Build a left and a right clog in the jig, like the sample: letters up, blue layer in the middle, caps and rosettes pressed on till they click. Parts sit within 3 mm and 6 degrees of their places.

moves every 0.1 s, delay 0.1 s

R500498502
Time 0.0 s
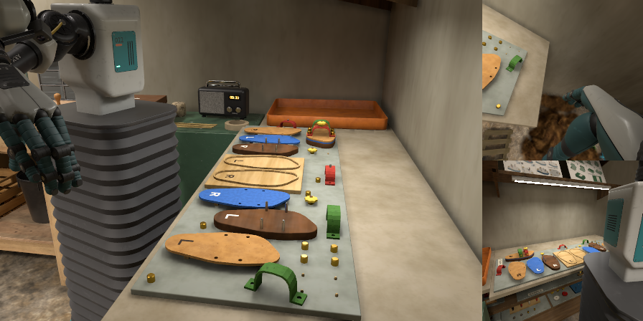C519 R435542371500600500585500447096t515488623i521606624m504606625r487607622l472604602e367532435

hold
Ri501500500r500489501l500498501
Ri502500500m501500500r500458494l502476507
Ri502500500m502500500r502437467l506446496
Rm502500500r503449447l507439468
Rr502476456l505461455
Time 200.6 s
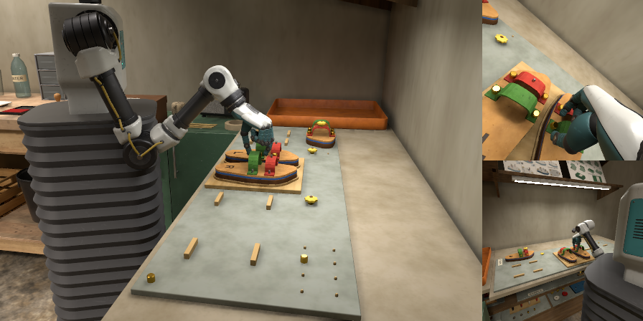C519 R512582515500600500598500481018t515524625i515569625m507544567r490541560l478540554e427584527

Rm499501504l501499504
Ri500499500m499500502
Rm500500502r500500502l500500501
Rm500500502l500500501
R500493499500501500500m500500502r500499501
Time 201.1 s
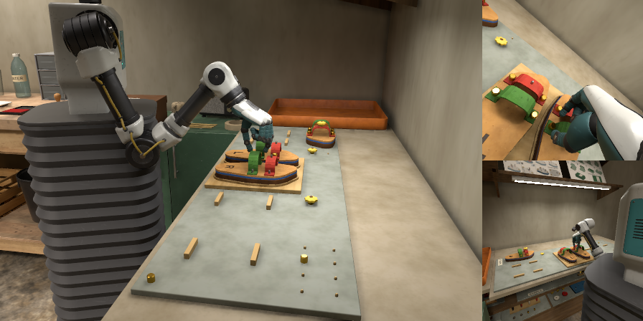C519 R512580515500600500598500481016t515525625i515568626m506544572r490541565l479539559e429583527

R501484496r500499501
R506480484500502500500
R512485467500504500500
R517494451500506500500
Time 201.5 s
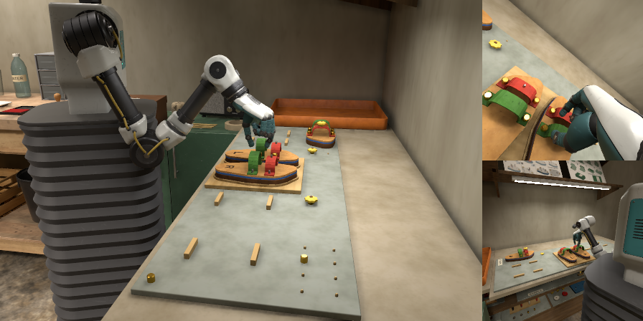C519 R513575511500600500598500479016t515525625i515568626m506544574r490540566l479539559e433582524

R518500444500507500500
R517504443500507500500
R516507443500507500500
R514509444500507500500
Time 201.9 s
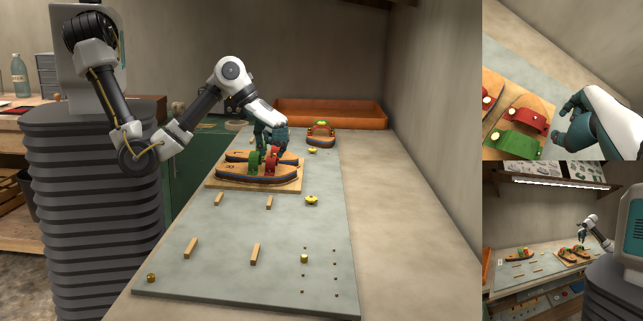C519 R520576489499600500596501471016t515525625i515568626m506544574r490540566l479539559e435579491

R513510444500507499500
R511510443500507499500
R510510442500507499500
R509510442499507499500
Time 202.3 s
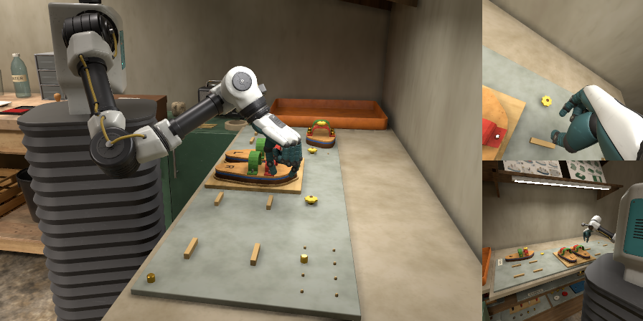C519 R525581467499600501592501462016t515525625i515568626m506544574r490540566l479539559e430566464

R508510442499507499500
R507510442499507500500
R505510441500507500500
R503510442500506500500
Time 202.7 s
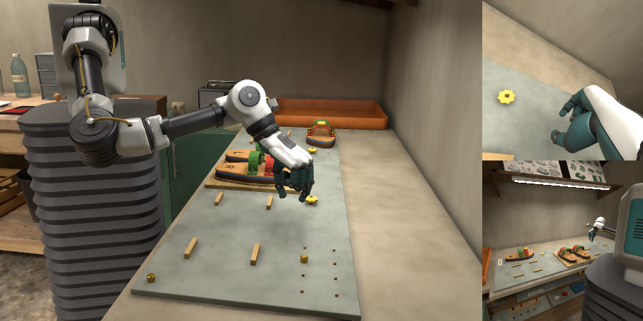C519 R527585443499600500588501453016t515525625i515568626m506544574r490540566l479539559e426553450

R502510441499506499500
R501510442499507499500
R499509444499507499500
R498508452500506500500
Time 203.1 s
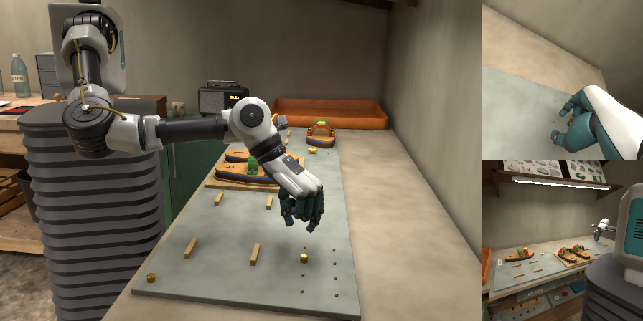C519 R528591418500600501583500445016t515525625i515568626m506544574r490540566l479539559e427546445

R498506463499504500500
R499503478499503500500
hold
R499498499
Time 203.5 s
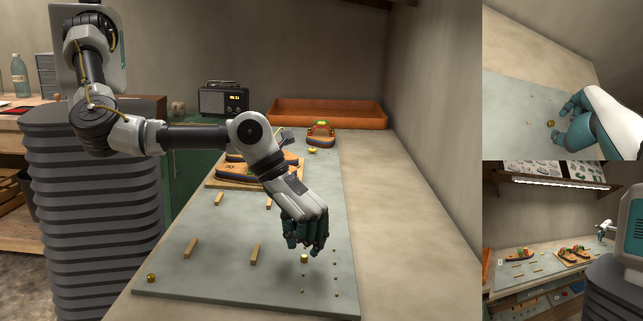C519 R527593407500600500581500441016t515525625i515568626m506544574r490540566l479539559e429546446

R498498502500500500500
hold
R499498501
R500499501
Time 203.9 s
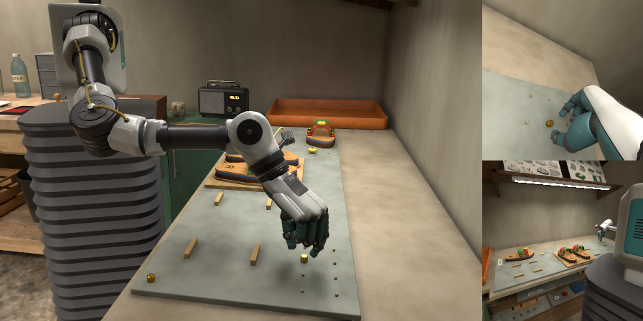C519 R527593407500600500581501441016t515525625i515568626m506544574r490540566l479539559e430546446

R501504504
R502509506
R502512506
R501512504
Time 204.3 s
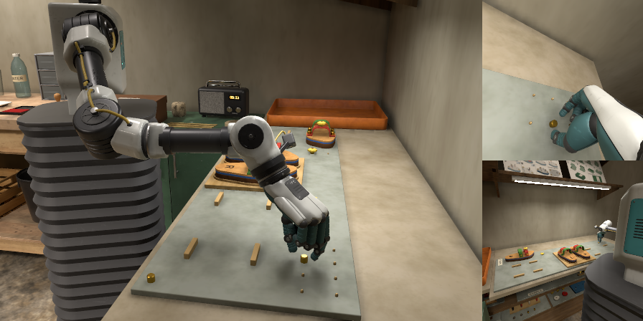C519 R528596408500600501581501441016t515525625i515568626m506544574r490540566l479539559e431549449

R499507502
hold
R498500501
R498500501500500500500
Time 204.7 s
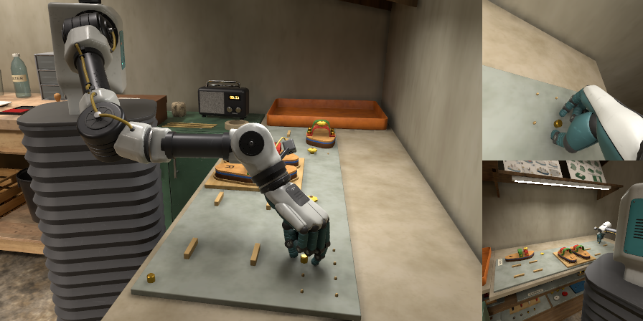C519 R528598408500600500581500441016t515525625i515568626m506544574r490540566l479539559e431550449

hold
Ri500499500
Rt500506500i500494500
hold
Rt500506500i501493500
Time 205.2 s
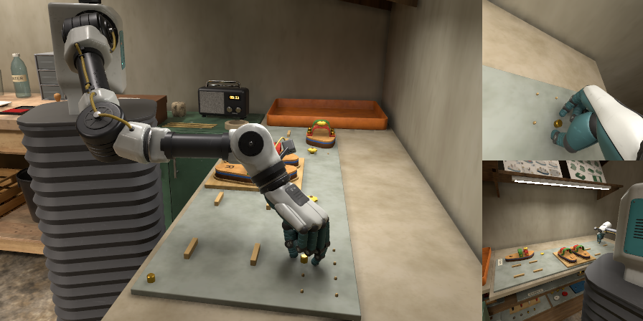C519 R528598408501600500581500441013t515528625i515567626m506544574r490540566l479539559e431550449

R498501501t500505500i501491499
Rt500505500i501490499
Rt500503500i501490499
Rt500500499i501490499
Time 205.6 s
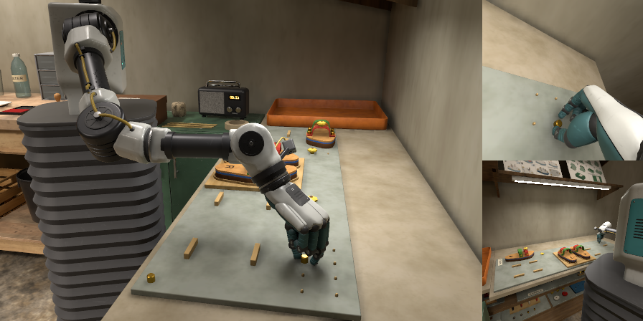C519 R529598408501600500581499441006t515533625i515563627m506544574r490540566l479539559e431550449

Ri501490499
Rt499503499
Rt500508498i502490496m500500499r500500499l500500499
Rt501513497i502487495m500500497r500500497l501500498
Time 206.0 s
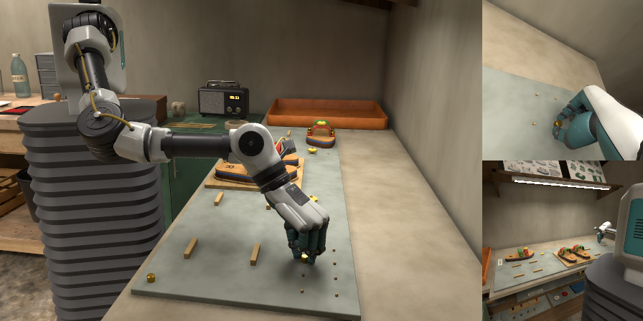C519 R529598408501600500581499441004t515532624i515558627m506544574r490540566l479539559e431550449

Rt502515495i503484493l501500497
R498498502t502514496m500500497r500500497
R498493502m500500497r500500497l501500497
R498487501m500500497r500500497
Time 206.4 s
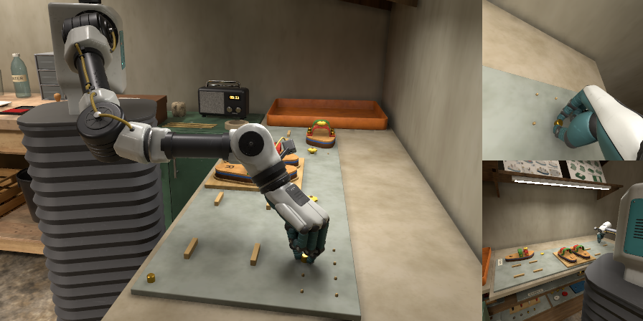C519 R528598408500600500581500441000t515535624i516557626m506544571r490540563l479539557e431550449

R498483501i502486495m500500497r500500497l500500498
R499486501m500500497r500500497l500500498
R499491501
Rm500500497r500501498l500501498
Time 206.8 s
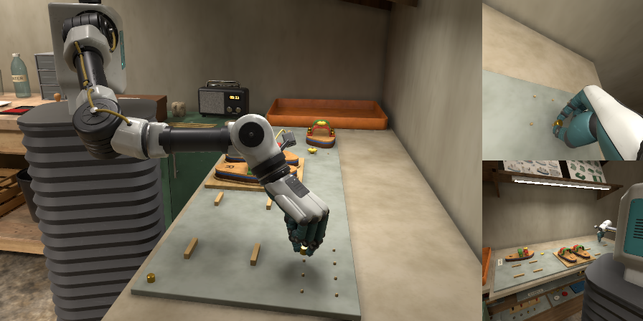C519 R528594408500600500581500441001t515534624i516557626m506544567r491540560l479539554e430547447

hold
hold
R500496510500498500500m500501498r499501499l500501499
R501494522500497500500
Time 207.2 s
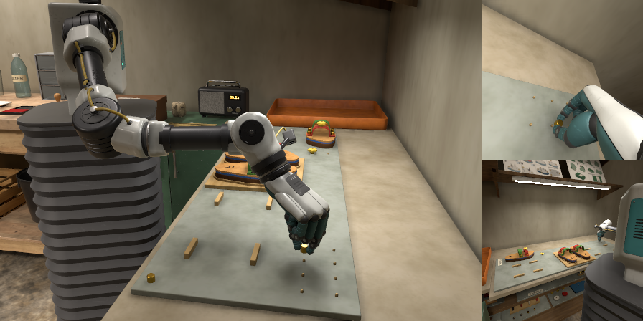C519 R528593408500600500581500441001t515535624i516557626m506544565r491541558l479540552e430547447

R502492537500495500500
R502490547500494500500t502514495r500501499l500501499
R502489555500492500500
R500489558500492500500
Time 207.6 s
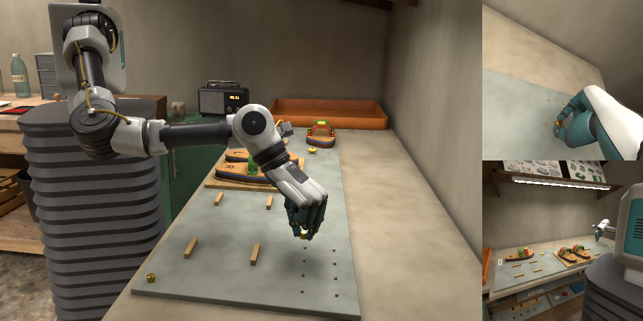C519 R529591420500600500584500446002t515535624i516557626m506545563r490542557l478541551e428548447

R498489559500491500500
R496488559500491500500
R494488558500491500500
R492488557501492500500
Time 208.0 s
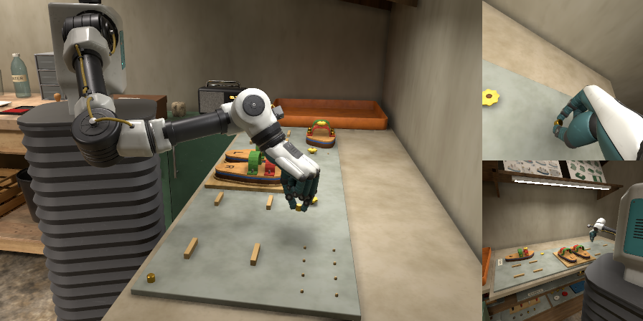C519 R530587442500600500590500456002t516535624i516557626m506545563r490542556l478542551e427554451

R490488557501492500500
R488488557500491500500
R486488557500491501500
R484489555500491501500
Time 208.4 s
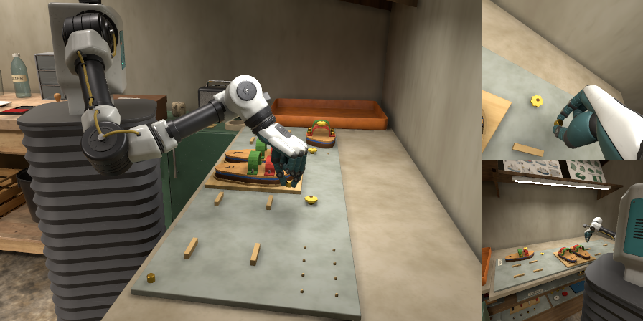C519 R527583464501600500594499466002t516535624i516557626m506545563r490542556l478542551e428563460

R483489553500492500500
R482490549500493500500
R485492539500494500500
R489494528500495501500
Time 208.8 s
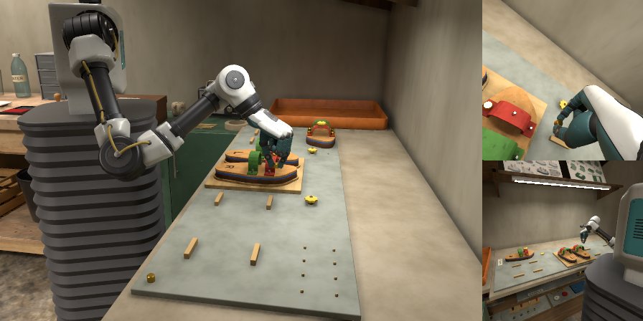C519 R521579485501600500597499477002t516535624i516557626m506545563r490542556l478542551e430574477

R494496515
hold
hold
hold
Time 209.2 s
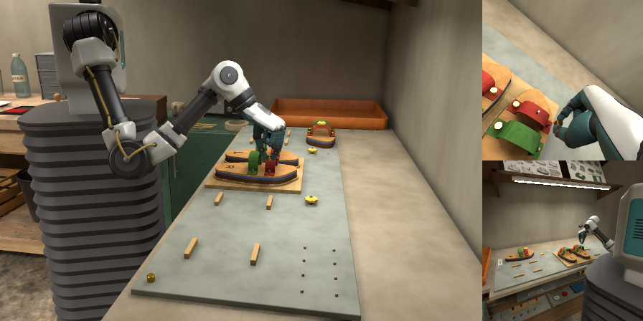C519 R518578492500600500598500481002t516535624i516557626m506545563r490542556l478542551e432578486

R500506503
R500513504
R500517504
R499515502
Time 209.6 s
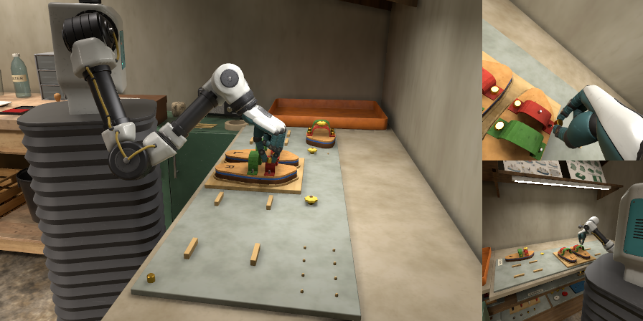C519 R518581493500600500598500481002t516535624i516557626m506545563r490542556l478542551e431579487

R499512502501500499500
R499509501
hold
hold
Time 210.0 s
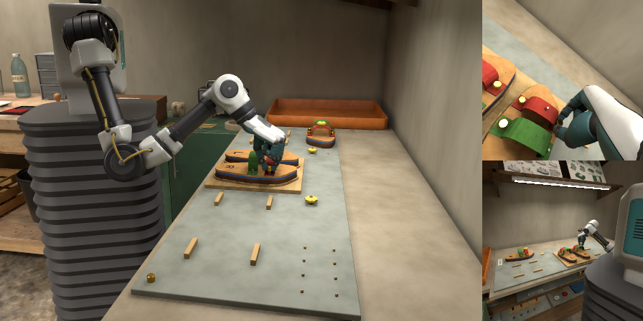C519 R518586493500600501598500481001t516535624i516557626m506545563r490542556l478542551e427580488

hold
R500499501t501511497i502490497r500501500
Rt500504499i500496499
Rt500499500i500501500r500499500
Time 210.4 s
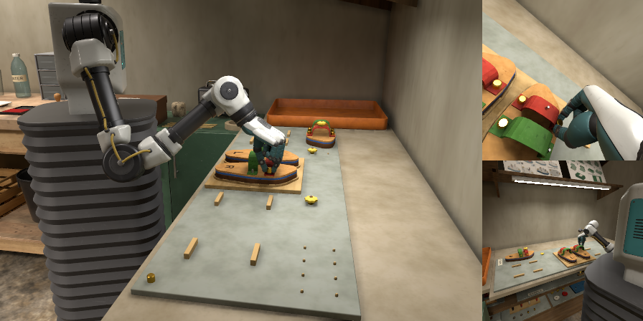C519 R518587493500600501598500481002t516535624i516557626m506545563r490542556l478542551e427581488

R499496501t500497500i499503500r500499500
R499488501t500495500i499505500
R499479501t500490500i499511499m500498503r500499504l500499503
R500473502t500493500i500508499m500499504
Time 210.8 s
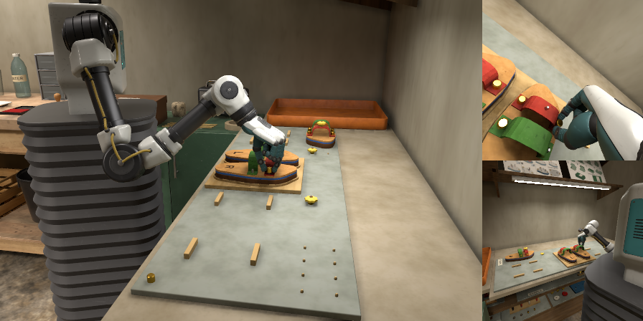C519 R518585493500600501598500481008t515531624i515562626m506545563r490542556l478542551e429580487

R500474502t500497500m500499507r500499507l501498506
R499482501m500500504l500499503
Ri500499500r500500504
Rm500500502l500500502
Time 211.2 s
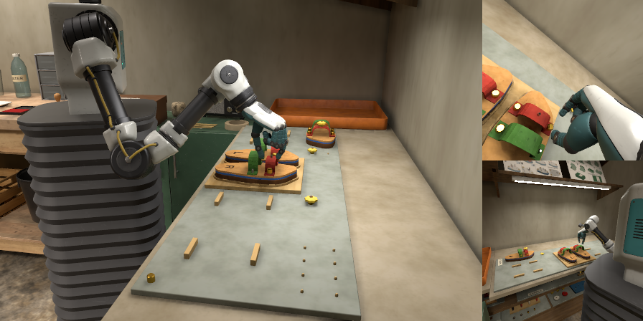C519 R518577493501600501598500481016t515526624i515569625m506544569r490540563l478539556e432578487

Rr500500502
Rm500500502
Rm500500502l501500502 B499498496
Rm500500502 B498492485
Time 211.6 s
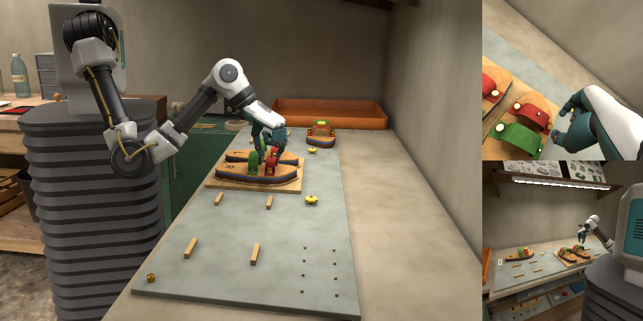C519 R518577493500600501598500481015t515526624i515568625m506543571r490540566l478539558e433578486

Rm500500502 B495483469
R499499498500500500500m500500502 B492474454
B489467442
B488463433
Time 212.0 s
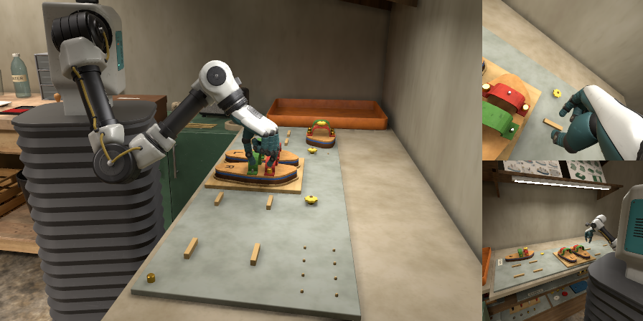C519 R508577468500600500595500469015t515526624i515568625m507543574r490540566l479539559e421578471

B486460428
B486460428
B487462431
B489468440
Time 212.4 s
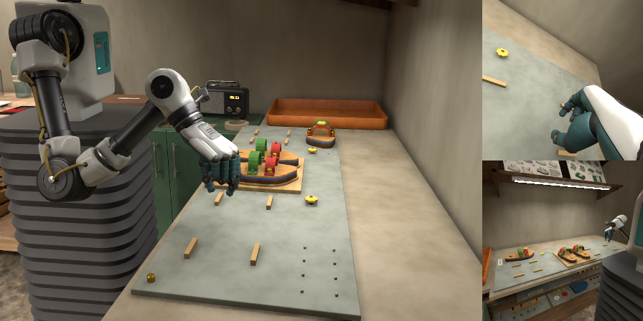C519 R486577432500600501588500452015t515526624i515568625m507543574r490540566l479539559e405578455

B491474452
B494481465
B497490481
hold
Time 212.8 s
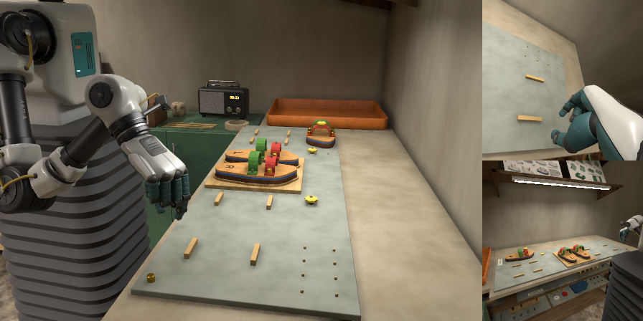C519 R466577411501600501581500441015t515526624i515568625m507543574r490540566l479539559e388578443

hold
hold
hold
hold
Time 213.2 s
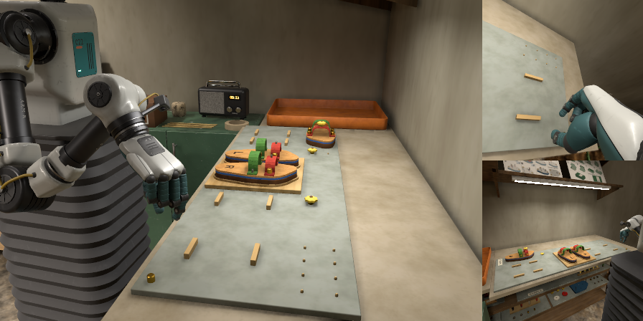C519 R467577411500600500581500441015t515526624i515568625m507543574r490540566l479539559e387578442

hold
hold
hold
R500499501
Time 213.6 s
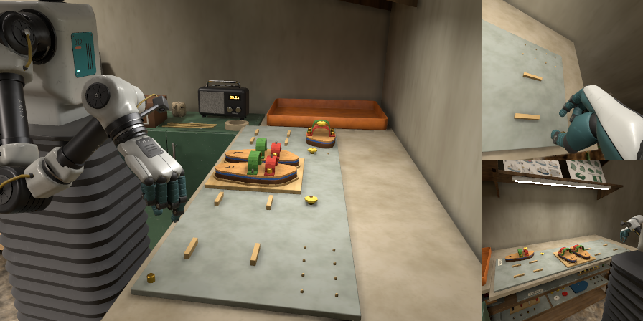C519 R466577411500600500581500441015t515526624i515568625m507543574r490540566l479539559e386578442

R498503496
R495509489
R492517480
R489523474
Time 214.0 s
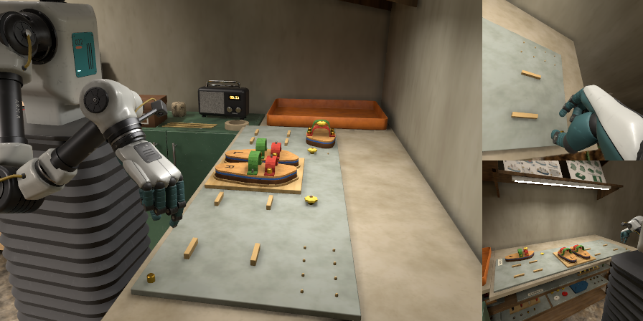C519 R465581407500600500581500441015t515526624i515568625m507543574r490540566l479539559e380576436

R488526471
R488525472
R491521478499499500500
R494514485
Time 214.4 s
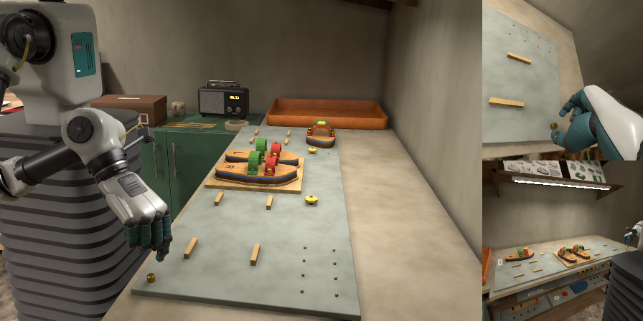C519 R461590397500600500581500441015t515526624i515568625m507543574r490540566l479539559e368571428

R497506493
R499502498
hold
hold
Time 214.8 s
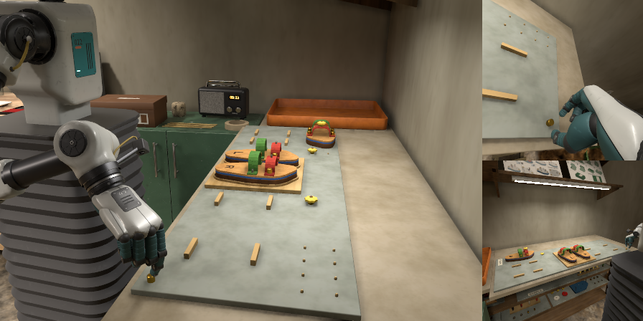C519 R459593394500600500581500442015t515526624i515568625m507543574r490540566l479539559e364568425

hold
R503503504
R505509506
R504513506
R502513503
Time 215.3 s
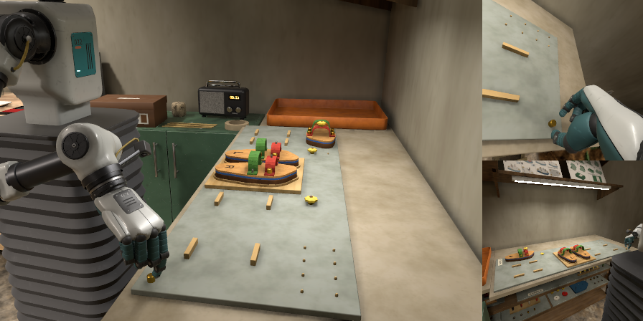C519 R461595395500600500581500442015t515526624i515568625m507543574r490540566l479539559e366571429

R500508501
hold
hold
Rt500505500i500495500
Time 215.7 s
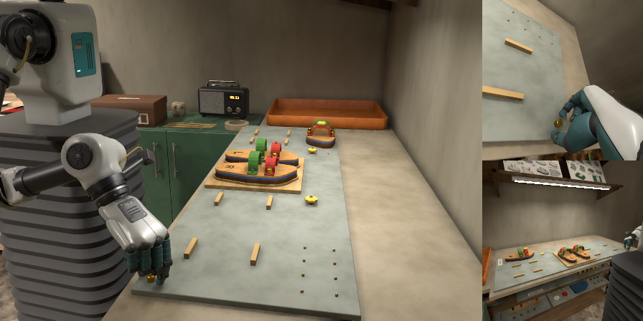C519 R461598395500600500581499442015t515526624i515568625m507543574r490540566l479539559e366572430

hold
hold
Rt499504500i500493500
Rt499504500i500493500
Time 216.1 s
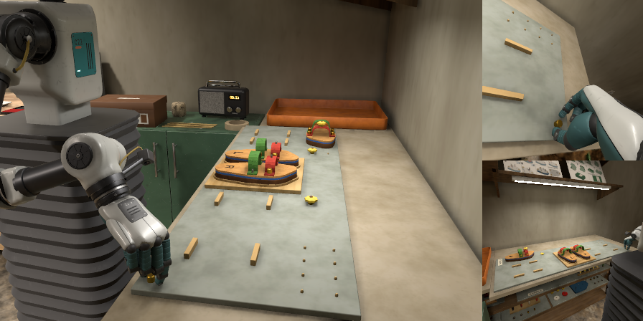C519 R461598395501600499581499442009t515531624i515566626m507543574r490540566l479539559e366572430

Rt500504500i501492499
Rt500504500i501490499
Rt500504500i501491499
Rt500501500i501495499
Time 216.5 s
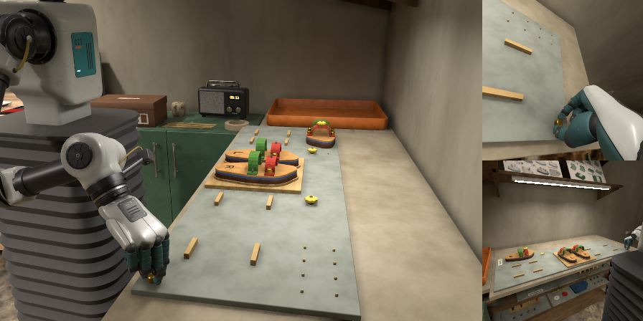C519 R461598395501600499581499442003t515535625i515561627m507543574r490540566l479539559e366572430

Rt501505498i502491497m500500499r500500499l500500499
Rt501510496i502487495m500500497r500500497l500500497
Rt501513495i502485494
R499499502m500500497r500500497
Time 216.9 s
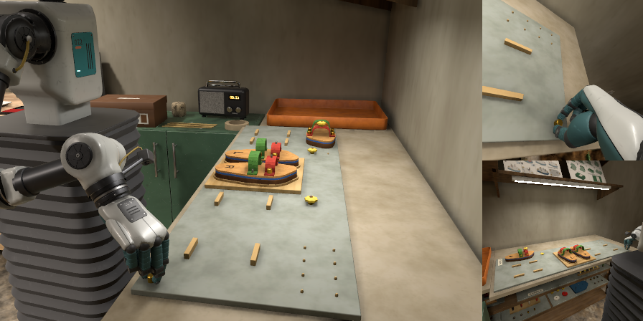C519 R461598395501600499581499442001t515535624i516558626m507543572r490540564l479539557e366572430

R499493502t502513496m500500497r500500497l501501498
R500484501m500500497l501501498
R501470501m500500497r500500497l500501498
R501461501
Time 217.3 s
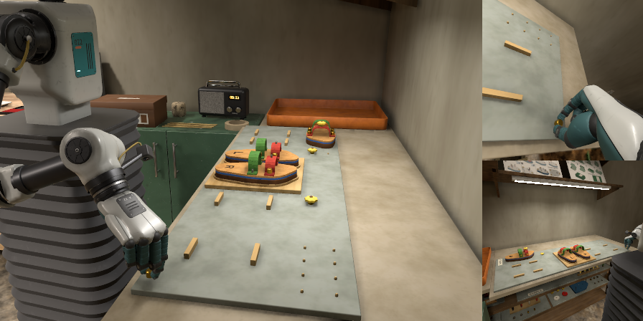C519 R461595395500600500581500442001t515535624i516558625m507544569r490540561l479540555e366571429

R500455501i502487496m500500497r500500497l500500498
R500456501
R500464501m500500497r499501498l500501498
R500474501
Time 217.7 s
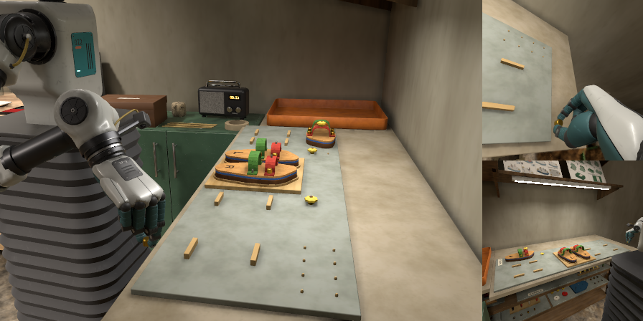C519 R461579395500600499581499441001t515535624i516558626m507544566r491540558l479541553e367564420

R500485502m500501498l500501498
Rm500501498r500501499
hold
R501499501
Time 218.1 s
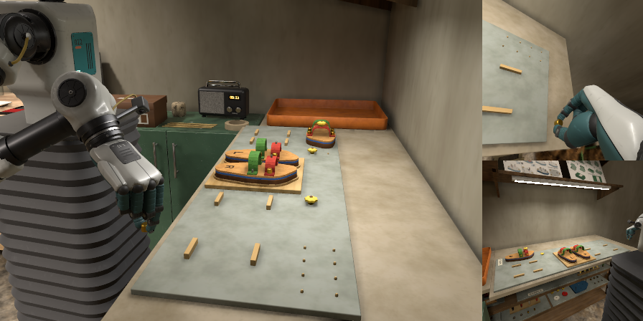C519 R461574395500600500581500441001t515535624i516558626m507545563r490542556l478542551e368560417

Rr500502499
B500502503
B499508513
B497516528
B495524543
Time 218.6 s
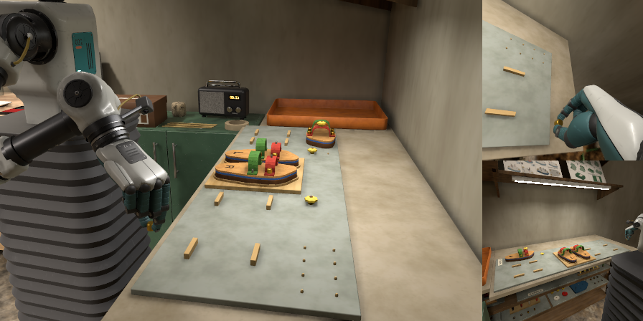C519 R464575398500600500582500443001t515535624i516558626m507545563r490543556l478542550e370560418

B494531555
B493537564
B492540570
B491542575
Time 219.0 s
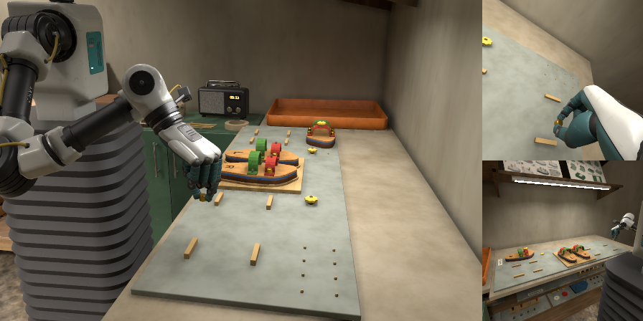C519 R488574434500600500592500461001t515535624i516558626m507545563r490543556l478542550e393561435

B490541575
B491540572
B492537565
B494531555
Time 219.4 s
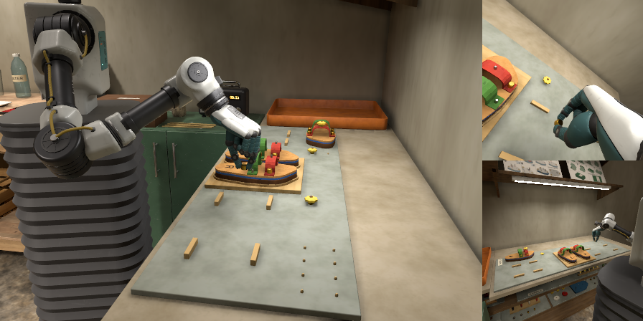C519 R504574475500600499598500480001t515535624i516558626m507545563r490543556l478542550e411560456

B495525544
B497517531
B498508515
hold
